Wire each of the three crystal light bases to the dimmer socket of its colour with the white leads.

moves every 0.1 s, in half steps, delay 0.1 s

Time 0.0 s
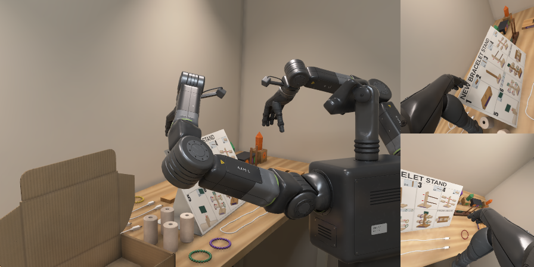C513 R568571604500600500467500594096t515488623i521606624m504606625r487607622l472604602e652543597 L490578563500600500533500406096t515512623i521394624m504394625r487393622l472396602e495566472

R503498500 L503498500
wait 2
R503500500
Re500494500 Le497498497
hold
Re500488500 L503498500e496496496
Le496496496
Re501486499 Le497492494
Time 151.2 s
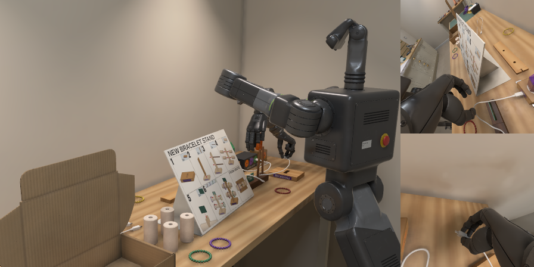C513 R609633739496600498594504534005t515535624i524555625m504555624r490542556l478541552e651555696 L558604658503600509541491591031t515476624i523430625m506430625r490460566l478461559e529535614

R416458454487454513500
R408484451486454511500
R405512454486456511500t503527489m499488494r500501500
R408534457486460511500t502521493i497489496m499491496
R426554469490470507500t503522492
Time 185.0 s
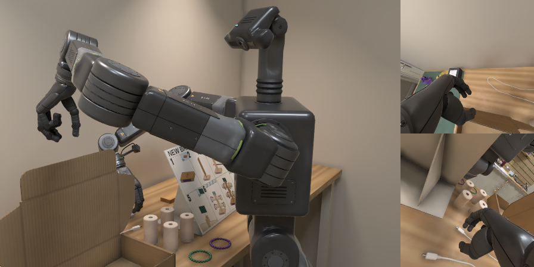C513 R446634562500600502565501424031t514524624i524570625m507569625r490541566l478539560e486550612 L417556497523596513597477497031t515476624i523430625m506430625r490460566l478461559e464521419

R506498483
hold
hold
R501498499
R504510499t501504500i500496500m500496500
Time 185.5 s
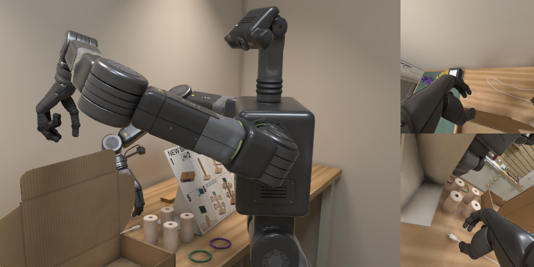C513 R447634559501600501561501421031t514524624i524570625m507569625r490541566l478539560e486550612 L417556497523596513597477497031t515476624i523430625m506430625r490460566l478461559e464521419

R506532500499500501500
R506552500t500501500i500499500m500499500
R504558499t500505499i499499500m500498499r500500499l500500499
R503550497t500501500i500499500m500499500l501500500
R501540499t500503500m500498500
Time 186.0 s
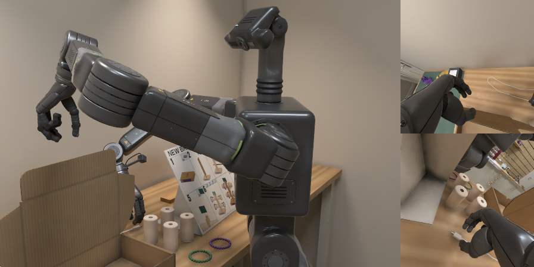C513 R448642559501600501561500421024t515527624i524567625m507566625r490541566l478539560e485555612 L417556497523596513597477497031t515476624i523430625m506430625r490460566l478461559e464521419

R503526497t501507498i500496499m500496499r500500497l500501498
Rt500499500i500499500m500500501r500499500l500500501
R501500499m500501501l500500501
Ri500502501r500500502
Rt500497501m500503501
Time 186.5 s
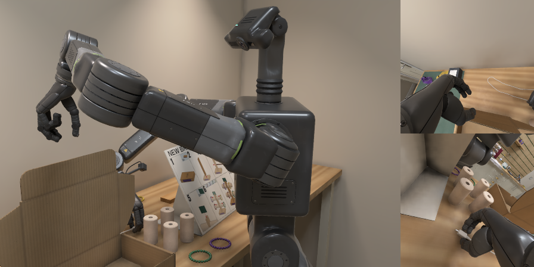C513 R448648559500600500561500421019t515530624i524564625m507563625r490540565l479539560e484559610 L417556497523596513597477497031t515476624i523430625m506430625r490460566l478461559e464521419

Rt500500501i500499501m500498501
Rt500503500i500496500m500496500
Rt500504500i500495500m500495500
Rt500505500i500494500m500495500
Ri500495500m500495500
Rt500504500i500494500m500495500
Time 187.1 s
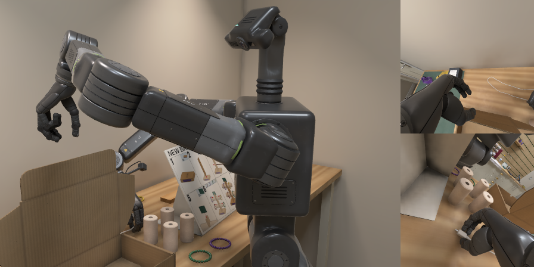C513 R448648558500600500561500421011t515533624i524560626m507558625r490540566l479539560e484559610 L417556496523596513597477497031t515476624i523430625m506430625r490460566l478461559e464521419

Rt500504500i500493499m500497500
Rt500499500i499492499m500500499
Rt500504499i499497499m500497499
Rt501510497i498495498m499494498r500500498l500500498
Rt502516495i498494497m499493497r500500497
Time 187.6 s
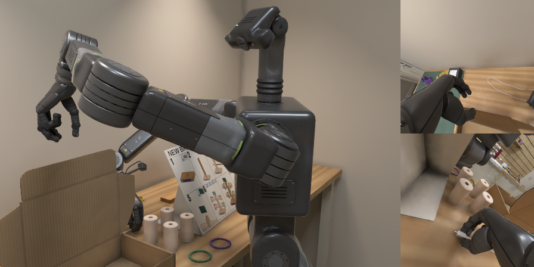C513 R448648558500600500561500421008t515533625i524556626m507556625r490540566l479539560e484559610 L417556496523596513597477497031t515476624i523430625m506430625r490460566l478461559e464521419

Rt502516495i498493497m499493497r500500497l501500497
Ri498491497m500492497r500500497
Rr500500497l501501497
Rr500500497
Rt501516495m499492496r500500497l500500498
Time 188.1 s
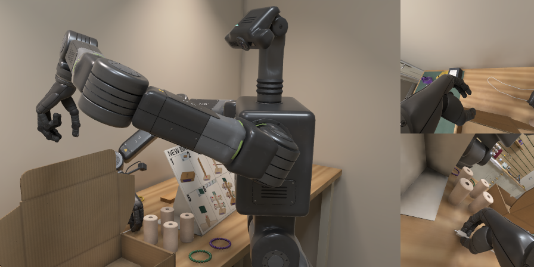C513 R448648558500600500561500421006t515535624i524556626m507555626r490540561l479540556e484559610 L417556496523596513597477497031t515476624i523430625m506430625r490460566l478461559e464521419

Rr500500497l500500498
hold
R501492501i498491497r500501498l500501498 L499512507499504501500
R501476501e504478504 L493534521497510503500
R489460500501498501500 L485562538496520504500
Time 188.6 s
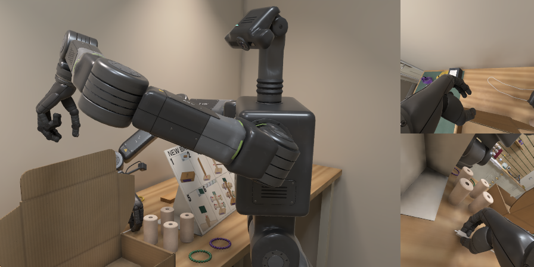C513 R448647559500600501561500421005t515535625i524556626m506554626r490541558l479541553e484557611 L416558497523597512597477495031t515476624i523430625m506430625r490460566l478461559e463522421

R463456497503494503500r499501499l500501499 L480582551496530507500
R445468496504490504500 L478596557493540510500
R436486493503488506500 L475602560493544513500
R452496495501490504500r500501499 L475600560493544513500
R477500497 L478596557496540513500
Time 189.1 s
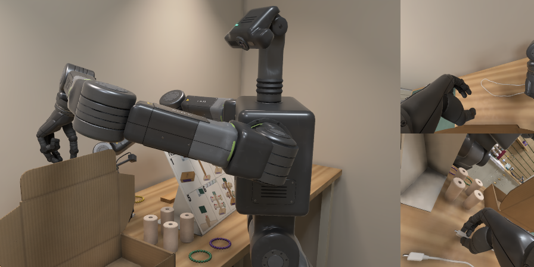C513 R437641558497600502566504425005t515535625i524556626m506554626r490542557l478542551e478556604 L410580511518598500593483467031t515476624i523430625m506430625r490460566l478461559e457534431

R496498499 L482586552497534511500
R504498499501500501500 L486570542499526510500
L490546527500516506500
R501496499 L496522510
hold
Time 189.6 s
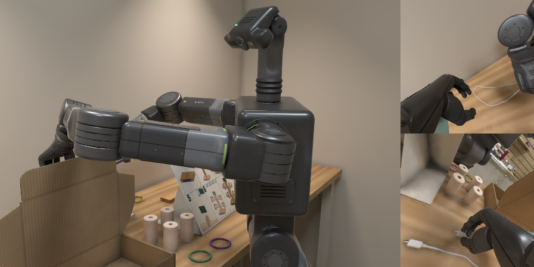C513 R435641558496600503567504426005t515535625i524556626m506554626r490542556l478542551e478556603 L405599522511599494583488446031t515476624i523430625m506430625r490460566l478461559e454544439

hold
R503498497
hold
hold
L501496499
R503498500 L499496499
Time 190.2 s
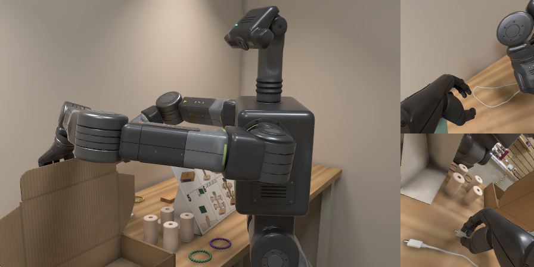C513 R435641558496600503567504426005t515535625i524556626m506554626r490542556l478542551e478556603 L405599522510599494584488446031t515476624i523430625m506430625r490460566l478461559e454544439

L500498497
hold
R503498497 L503498497
hold
B500499500
B496494501
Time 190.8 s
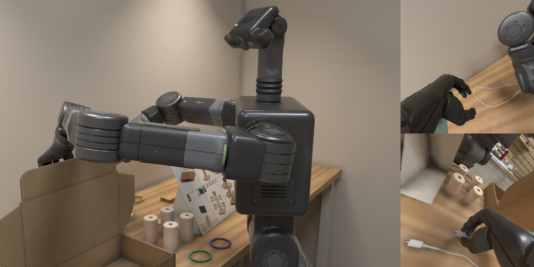C513 R435641558496600503567504426005t515535625i524556626m506554626r490542556l478542551e478556603 L405599522510599494584488446031t515476624i523430625m506430625r490460566l478461559e454544439

B490483502
B483470504
B478458505
B473451506
B470445506
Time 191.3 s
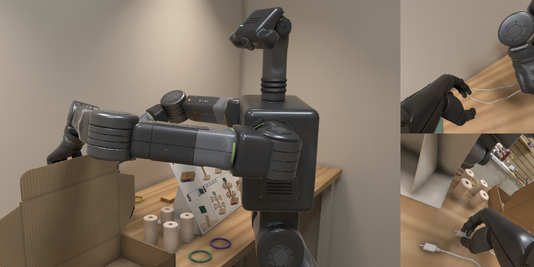C513 R443641569496600503568505427005t515535625i524556626m506554626r490542556l478542551e487556618 L413599532511599495584488447031t515476624i523430625m506430625r490460566l478461559e465544453

B469444506
L499500493500500500500 B470445506
B473451506
B478459505
B483469504
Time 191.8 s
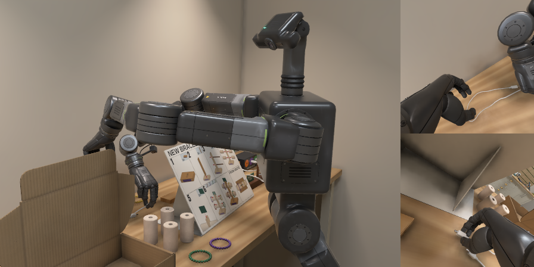C513 R457641593496600502569504428005t515535625i524556626m506554626r490542556l478542551e498556638 L428599555510599494585488449031t515476624i523430625m506430625r490460566l478461559e480544473

B489480503
hold
hold
hold
hold
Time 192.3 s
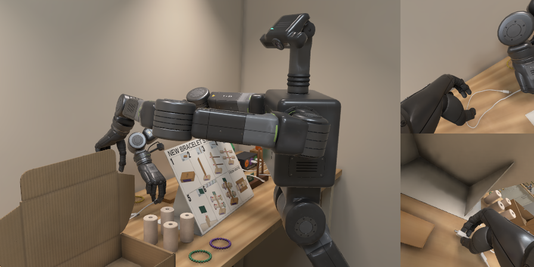C513 R462641600496600503570504429005t515535625i524556626m506554626r490542556l478542551e502556646 L433599562511599495586488450031t515476624i523430625m506430625r490460566l478461559e485544481

hold
hold
hold
hold
hold
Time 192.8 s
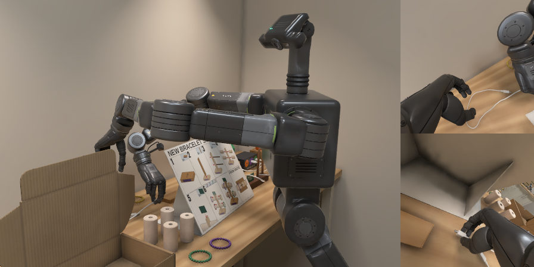C513 R462641600496600502570504429005t515535625i524556626m506554626r490542556l478542551e503556646 L433599562510599494586488450031t515476624i523430625m506430625r490460566l478461559e485544482

hold
hold
L493520507
L482544516503500500500
L469572523506500500500
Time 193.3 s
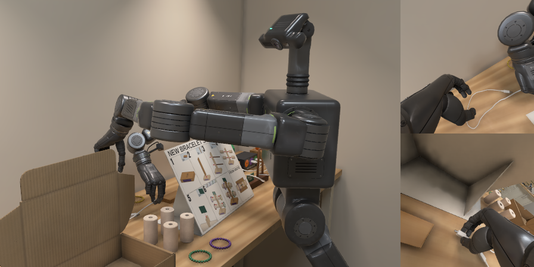C513 R462641600496600503570504429005t515535625i524556626m506554626r490542556l478542551e503556646 L432601563511599495586488450031t515476624i523430625m506430625r490460566l478461559e485547484

L462584524507500501500
L459594527507500501500
L461588526507500501500
L468576521506500503500
L476554516
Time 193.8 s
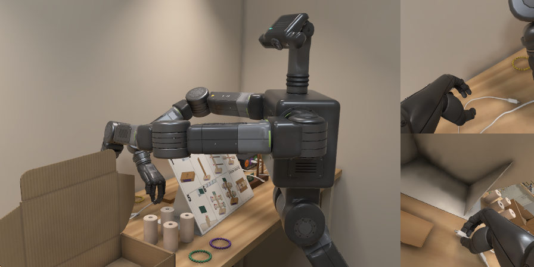C513 R462641600496600503570504429005t515535625i524556626m506554626r490542556l478542551e503556646 L422623570511599500585491449031t515476624i523430625m506430625r490460566l478461559e485562496

L489528509503500503500
hold
hold
hold
L528508514500514503500t500498500
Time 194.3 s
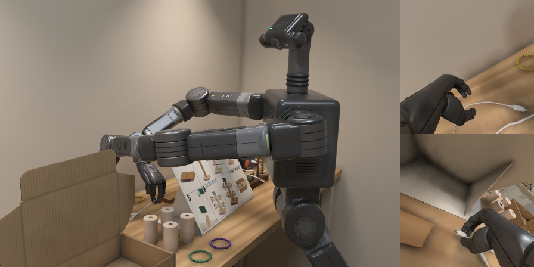C513 R462641600496600503570504429005t515535625i524556626m506554626r490542556l478542551e503556646 L419629572510600502586492449031t515476624i523430625m506430625r490460566l478461559e486565499

L558520532500528506500t501494499i500503500m500502500r500500499l501500499
L585536548501542510500t500499500i500501500m500500501r499500500l501500500
L591544551501548513500t500494499i500503500m500503500r500500499l500500499
L582558545501544510500t500502500i500501500m500501500r500500501l500500501
L561562535501530507500
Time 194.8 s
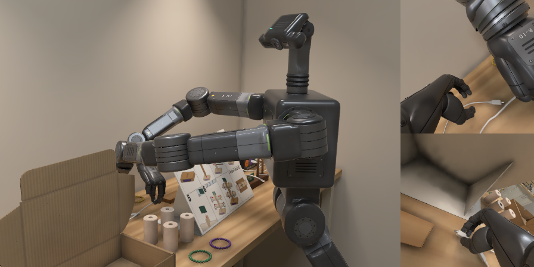C513 R462641600496600503570504429005t515535625i524556626m506554626r490542556l478542551e503556646 L435637582503600500567498426024t515471624i523432625m506432625r490460565l479461559e486570496

L535560518503516503500t500503501i500499500
L516548507501506501500
L503526497
hold
hold
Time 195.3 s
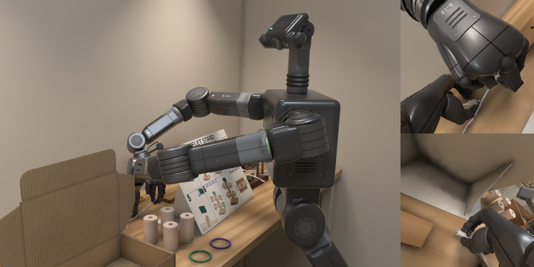C513 R462641600496600503570504429005t515535625i524556626m506554626r490542556l478542551e503556646 L441648586501600500559500419028t515474625i523432625m506432625r490460566l479461560e488576498

hold
Lt500496500i500502500m500503500
Lt500494500i500505500m500505500
Lm500505500
Lt500493499i500505500m500505500
Lt500493499i500505500m500505500
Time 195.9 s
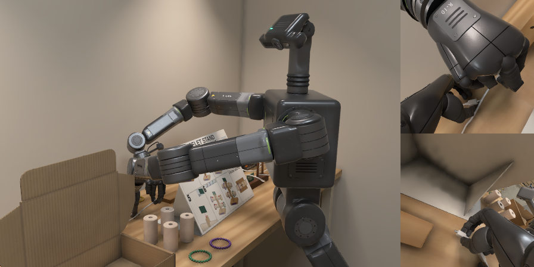C513 R462641600496600503570504429005t515535625i524556626m506554626r490542556l478542551e502556646 L441648585501600500559500419019t515471625i523436625m506437625r490460566l479461560e488576498

Li500505500m500505500
Lt500495500i500505500m500505500
Li500505500m500505500
Lt500495500i500505500m500503500
Lt500497499i500501499m500501499
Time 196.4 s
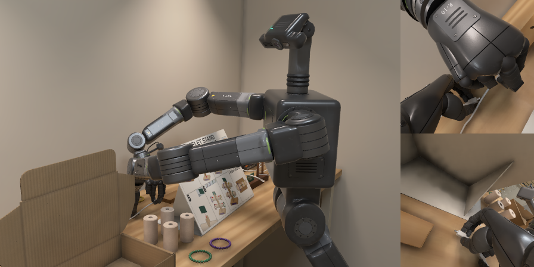C513 R462641600496600503570504429005t515535625i524556626m506554626r490542556l478542551e502556646 L441648586501600500559500419009t515467625i524443626m506443626r490460566l479461560e488576498

L501502496t501492497i499503498m500503498r500500499l500500499
Lt501486495i499505498m500506497r500500497l500500497
Lt501483495i499507498m499507497l501500497
Lt501485495r500500497
Lt501485495r500500497l501499498
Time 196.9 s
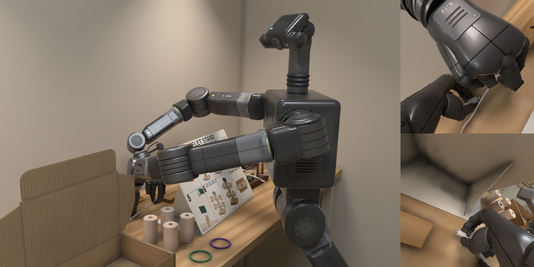C513 R462641600496600503570504429005t515535625i524556626m506554626r490542556l478542551e502556646 L441648585501600500559500419006t515465624i524444625m506444625r490460563l479461557e488576498

Lm500507497r500500497l500500498
Lr500500497l500500498
Lr500500497l500500498
R499482501500492500500 L503490497
R494454506503478500500 L503472497r500499498l500499498
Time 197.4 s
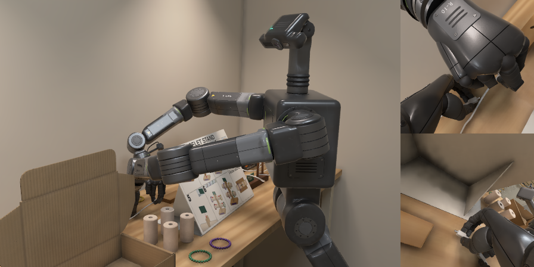C513 R462640600496600502571504430005t515535625i524556626m506554626r490542556l478542551e502556646 L441648585501600500559500419006t515465624i524444626m507444625r490460559l479460554e488576498

R492428509504462501500 L500440497
R490416510506450500500 L500410494500496500500
R490416510506444500500 L499388490500492497500t501485495r499499499l500499498
R490418510506444500500 L497374486500484494500
R492422511506444500500 L493368479500478494500
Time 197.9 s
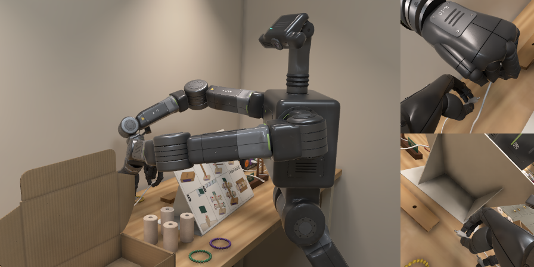C513 R459621603494600504593507465005t515535625i524556626m506554626r490542556l478542551e500546641 L440626584502600500564499423006t515465624i524443626m507444625r490459557l478458551e485563493

R492428511506444500500 L493370476500474494500r500499499
R493430510506442503500 L489370469499472493500
R494432509506444503500 L489372463500468492500
R494432509506444503500e501456482 L486372458501466490500
R494432509504444504500e501458484 L483374452501462490500
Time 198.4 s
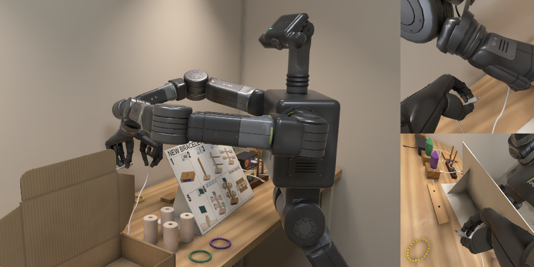C513 R456604607490599504599509514005t515535625i524556626m506554626r490542556l478542551e499536636 L437594576508600502581495442006t515464624i524443626m507444625r490458556l478458551e485544488

R493434507504444504500e507460490 L480378449503460492500
R493434510503442503500e511460494 L479378445503456492500
R493436510503444503500e514458497 L479384439504454490500
R493434510503444506500e520448497 L477386435506448489500
R493434510503444506500e524446498 L476392431506446489500
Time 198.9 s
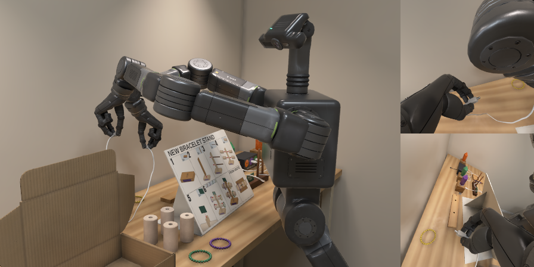C513 R454588609485599500580512559005t515535625i524556626m506554626r490542556l478542551e503524635 L432564563514598511597488477006t515464624i524443626m507444625r490458556l478458551e489528484

R493434510503444506500e527452504 L476402431507446490500
R493432510501444504500e530462513 L476412431508446491500
R493430510501442504500e531468520 L476422431511446491500
R493430513500444506500e533470521 L477434432511446491500
R492428511499444504500 L477444429510448493500
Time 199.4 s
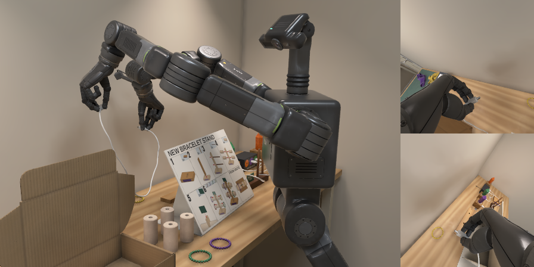C513 R451571612483598493541514590005t515535625i524556626m506554626r490542556l478542551e510514639 L425543546514596526595480522006t515464624i524443626m507444625r490458556l478458551e493518483

R492424511499444504500 L477456429508452494500
R492420511499444504500 L480470438508460497500
R490418513499444504500 L486482455506472500500
R489410514499442504500 L494492475
R489412514499448504500 L500498492500496500500
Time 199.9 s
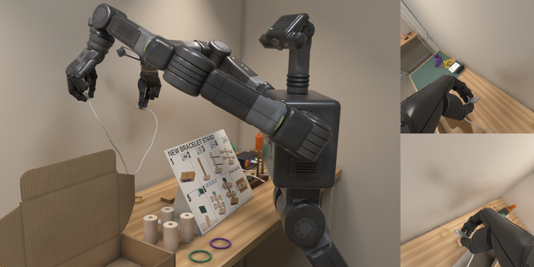C513 R448551615485597483493516598005t515535625i524556626m506554626r490542556l478542551e520509646 L420536534507593535584475548006t515464624i524443626m507444625r490458556l478458551e495515482

R492414514497456503500
R493436510497468503500 L503498500
R497464503
hold
hold
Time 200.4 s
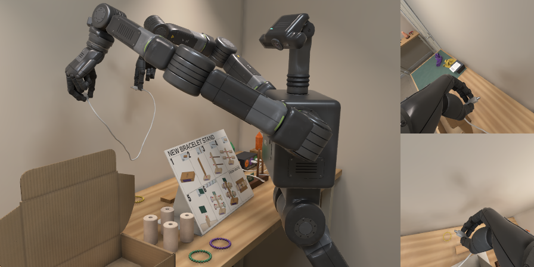C513 R446538617488597478470517594005t515535625i524556626m506554626r490542556l478542551e523507647 L420536534507593535584475549006t515464624i524443626m507444625r490458556l478458551e495515482

hold
hold
hold
hold
hold
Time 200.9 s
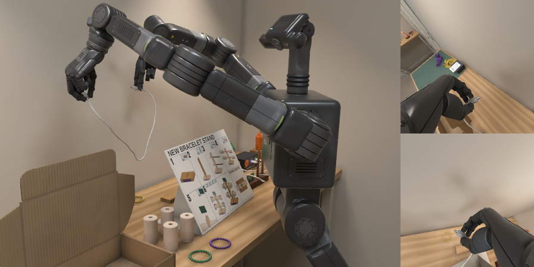C513 R446538617488597478470517594005t515535625i524556626m506554626r490542556l478542551e523507647 L420536534507593535584475549006t515464624i524443626m507444625r490458556l478458551e495515482

hold
hold
hold
B499498496
B498493488
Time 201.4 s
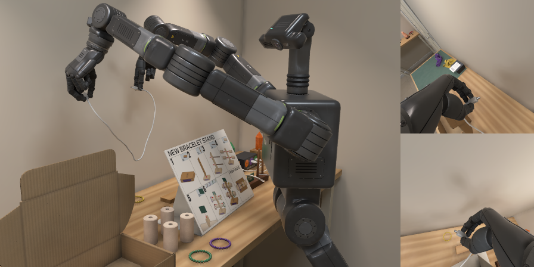C513 R447538618488597478471517594005t515535625i524556626m506554626r490542556l478542551e523507648 L420536534507593535584475548006t515464624i524443626m507444625r490458556l478458551e495515482

B496487477
B494482467
B491477457
R507498507 B490472449
B488467440
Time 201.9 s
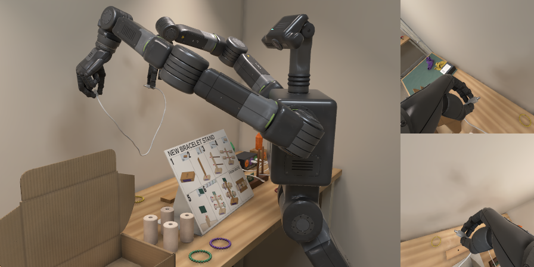C513 R458539638486597480481517597005t515535625i524556626m506554626r490542556l478542551e535507658 L423537558511593534589475539006t515464624i524443626m507444625r490458556l478458551e493515496

B486464434
B484461427
B483458422
B483456419
B482454416
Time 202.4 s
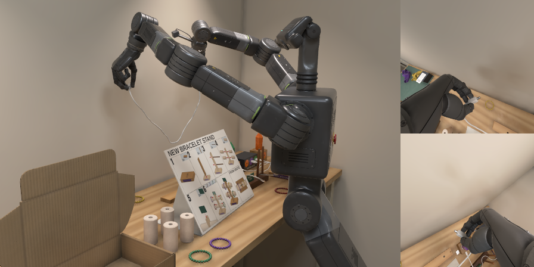C513 R495538683481597484506517598005t515535625i524556626m506554626r490542556l478542551e573507682 L441536614519593530596475516006t515464624i524443626m507444625r490458556l478458551e492515534

B482455415
B482455416
B482456418
B482457420
B484460425
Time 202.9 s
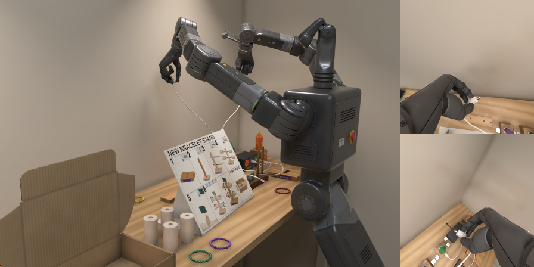C513 R552539721477597490535517592005t515535625i524556626m506554626r490542556l478542551e626507697 L480536672527593523596475487006t515464624i524443626m507444625r490458556l478458551e505515580

B486463431
B487466438
B489471447
B491475454
B493481464
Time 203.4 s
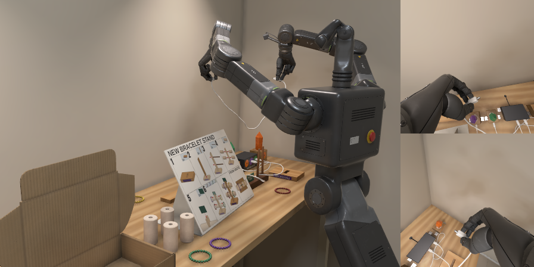C513 R604539739475597496556518581005t515535625i524556626m506554626r490542556l478542551e674507697 L523536708532593516590475464006t515464624i524443626m507444625r490458556l478458551e527515617

B495485473
B497491484
hold
hold
hold
